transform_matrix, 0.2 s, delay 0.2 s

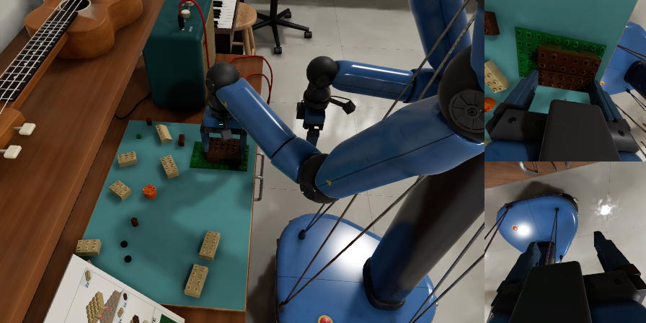R 191 -216 741, 0 0 -100, 0 -100 0, 94. L 424 -129 768, 0 0 -100, -100 0 0, 88. Base. Camera 331 558 1510, 4 -65 -76, -100 -8 1
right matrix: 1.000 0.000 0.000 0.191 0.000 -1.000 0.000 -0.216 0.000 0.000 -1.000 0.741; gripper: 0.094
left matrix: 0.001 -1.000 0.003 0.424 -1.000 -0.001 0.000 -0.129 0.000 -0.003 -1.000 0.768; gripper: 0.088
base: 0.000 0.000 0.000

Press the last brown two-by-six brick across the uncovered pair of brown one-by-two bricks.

left matrix: 0.001 -1.000 0.002 0.424 -1.000 -0.001 -0.002 -0.129 0.002 -0.002 -1.000 0.758; gripper: 0.078
